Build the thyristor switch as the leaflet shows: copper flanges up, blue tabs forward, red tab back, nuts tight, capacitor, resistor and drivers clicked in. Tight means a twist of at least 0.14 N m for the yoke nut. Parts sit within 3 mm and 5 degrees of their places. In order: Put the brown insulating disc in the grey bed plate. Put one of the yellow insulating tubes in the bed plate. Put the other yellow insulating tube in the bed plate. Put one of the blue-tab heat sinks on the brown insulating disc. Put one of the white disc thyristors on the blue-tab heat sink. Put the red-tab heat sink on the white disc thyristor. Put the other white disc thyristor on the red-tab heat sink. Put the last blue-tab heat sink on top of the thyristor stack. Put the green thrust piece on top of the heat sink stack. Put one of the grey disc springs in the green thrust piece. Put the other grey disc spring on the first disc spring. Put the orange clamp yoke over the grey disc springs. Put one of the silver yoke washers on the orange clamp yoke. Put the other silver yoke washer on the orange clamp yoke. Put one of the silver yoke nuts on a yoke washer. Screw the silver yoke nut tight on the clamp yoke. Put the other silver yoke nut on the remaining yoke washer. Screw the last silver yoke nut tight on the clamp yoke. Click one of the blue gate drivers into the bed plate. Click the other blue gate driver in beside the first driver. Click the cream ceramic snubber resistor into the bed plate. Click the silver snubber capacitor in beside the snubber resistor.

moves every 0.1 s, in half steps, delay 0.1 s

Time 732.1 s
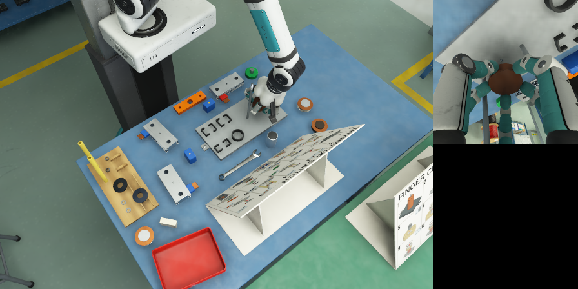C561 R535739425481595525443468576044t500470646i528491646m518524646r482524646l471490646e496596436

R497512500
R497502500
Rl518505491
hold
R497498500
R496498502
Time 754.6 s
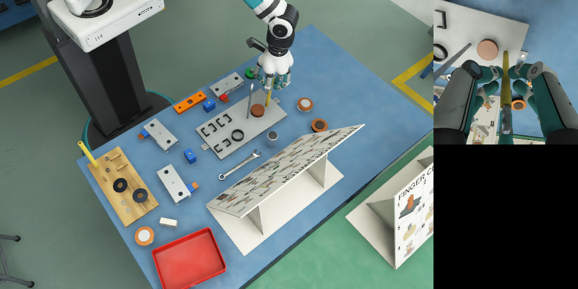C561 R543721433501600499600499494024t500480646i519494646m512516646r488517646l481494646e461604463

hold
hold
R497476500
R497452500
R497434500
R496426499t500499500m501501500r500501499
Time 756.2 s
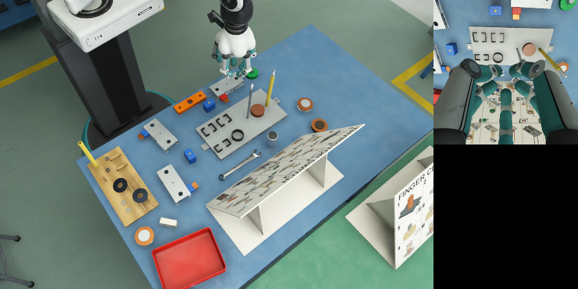C561 R504688417501600500595499469028t500478646i521493646m513518646r488518646l480494646e427579466

R385516452499520502500
R385516452499522502500
R385514452499522502500
R384516454502520501500
R384516454502522501500
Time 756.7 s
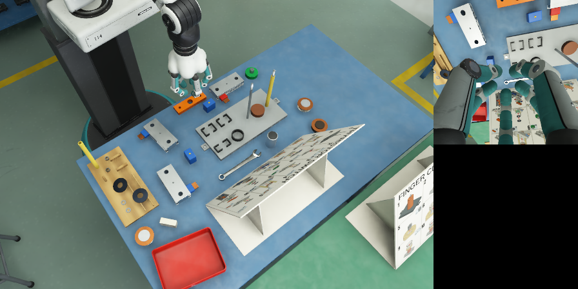C561 R473693403501600500587499450028t500478646i521493646m513518646r488518646l480494646e414575466

R385516452499522502500
R385516452499520502500
R385516452499520502500
R385514452499522502500
R385514452500522503500
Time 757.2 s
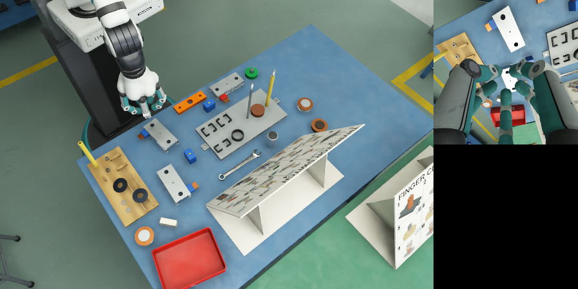C561 R442698390501600500575499433028t500478646i521493646m513518646r488518646l480494646e406574463

R387516450500522503500
R388516452499520502500
R390516453499520502500
R395514456499520502500
R408514462499516502500
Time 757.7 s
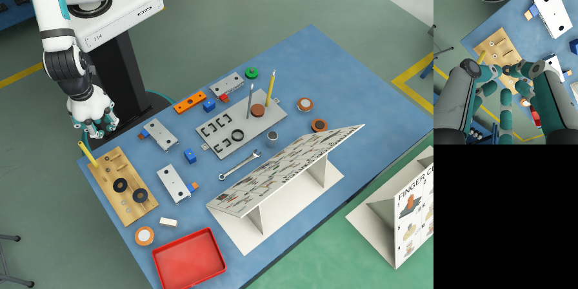C561 R411702377501600501560500420028t500478646i521493646m513518646r488518646l480494646e400576455

R426514468498514503500
R452518478500510503500
R473518486
R486510495499502502500
hold
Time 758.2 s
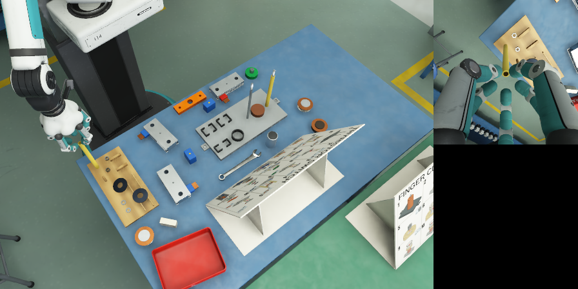C561 R399707372500600501554500416028t500478646i521493646m513518646r488518646l479494646e396578449

R500498503
hold
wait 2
R500500503
R502500504
hold
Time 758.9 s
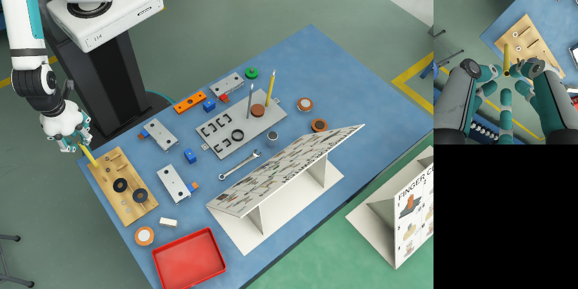C561 R399707372500600500553500415028t500478646i521493646m513518646r488518646l479494646e396578449

hold
hold
R499518502
R499540502498500499500
R499552502
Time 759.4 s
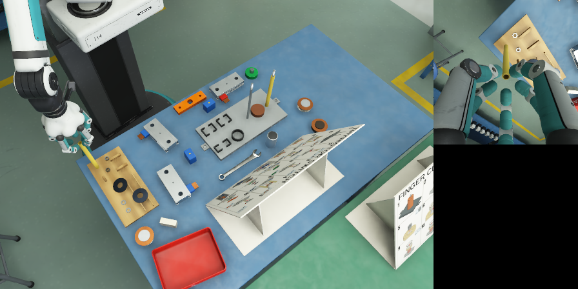C561 R400712372500600500553500415028t500478646i521493646m513518646r488518646l479494646e397580447

R500552500
R499544502
R499532502
R499516502
hold
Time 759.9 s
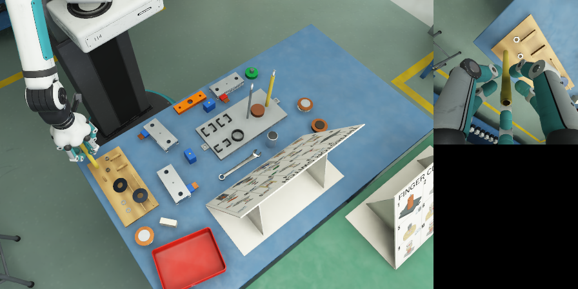C561 R400722372500600500553500415028t500478646i521493646m513518646r488518646l479494646e397583440

hold
Rt500501500i499500500r500499500l501500500
Rt500504500i496501500m498497500r502497500l504501500
hold
Rt500504500i496502500m498497500r502497500l504501500
Rt500504500i496502500m497497500r502497500l505501500
Rt500504500i496502500m497497500r502497500l504501500
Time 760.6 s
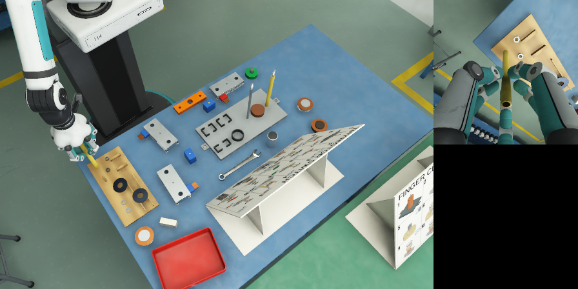C561 R400722372500600500553499415020t500483646i517494646m511515646r489515646l483495646e397583440

Rt500504500i496501500m497497500r502497500l505502500
Rt500504500i495501500m498496500r502496500l505502500
Rt500504500i495501500m498496500r502496500l505502500
Rt500505500i495502500m498496500r503496500l501500500
Rt500501500i498501499m499499500r501499500l503501499
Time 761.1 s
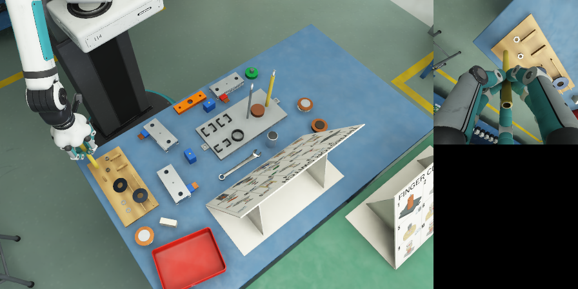C561 R400722372500600500553499415011t500488647i512496648m508512647r492511647l488496648e397583440

Rt500506496i490503493m494492494r506492494l511503493
Rt500512492i482505487m489485488r511485488l520506487
Rt500516489i477507483m487481484r514482484l524508483
Rt500515490i478507485r513483485
Rm487483486l523507484
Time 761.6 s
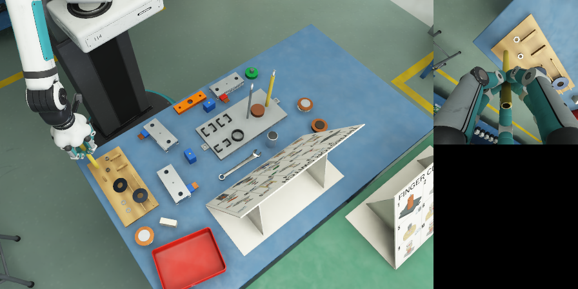C561 R400722372500600500553500415007t500489646i511497646m508509646r493509646l489497647e397583440

Rt500514491
Rl523506484
hold
R499496502
R499476502
R499456502
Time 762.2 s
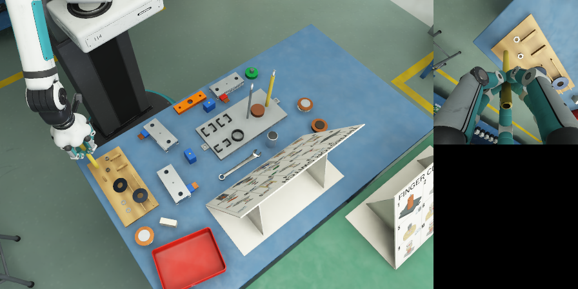C561 R399720372500600500553500415007t500489646i511497646m508510646r493509646l490497647e397583441

R500446503
R504444505
R524452511500496500500
R548462520500494500500m486484486r513484486
R575466530500490500500
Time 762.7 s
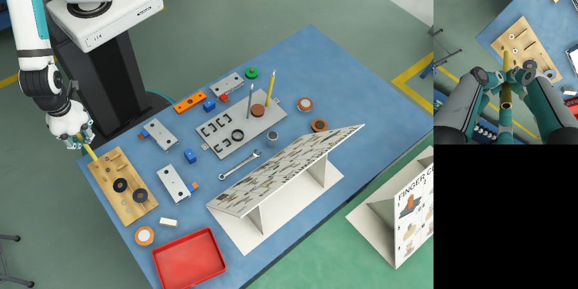C561 R405707374500600499555499417007t500489646i511497646m508510646r492509646l490497647e398578451

R595466538500486500500
R607464542500486500500
R610464544501486498500
R610464544501484498500
R608464543501484498500
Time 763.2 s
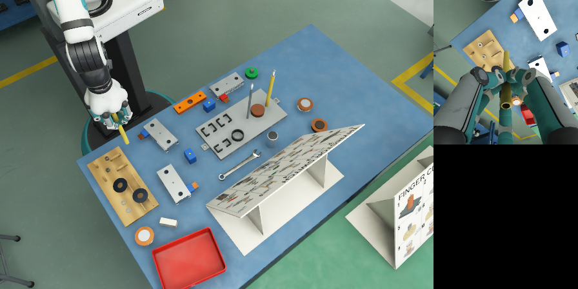C561 R434698385500600499566500425007t500489646i511497646m507510646r492509646l490497647e405574462

R609464542501484498500
R609464542501484498500
R609466542501486498500
R608466543501486498500
R608464543500484497500i479505485m486484486r514484486l523506484
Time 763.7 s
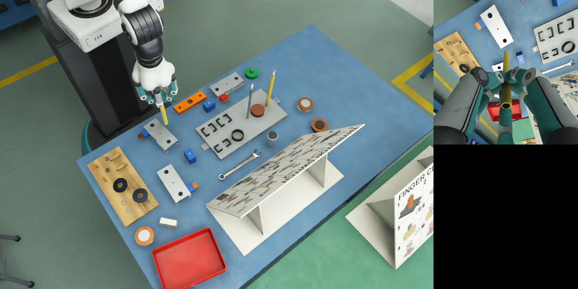C561 R465688397499600499576500436007t500489646i511497646m507510646r492509646l490497647e411574467

R609464542500484497500
R609464542501484498500
R609464542501484498500
R609464542501486498500
R607464542501486498500
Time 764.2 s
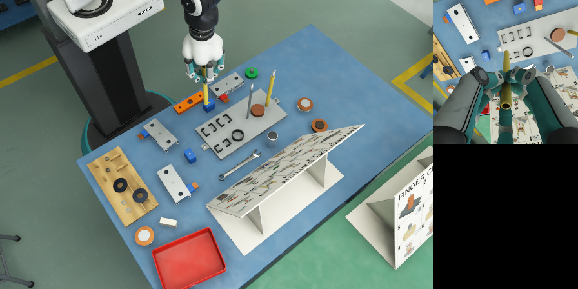C561 R496678408500600499585500448007t500489646i510496646m507510646r493509646l490496647e421576466

R602466541501486498500
R596468539500486497500
R584472532498488499500
R568478527500490500500
R547492518501492498500
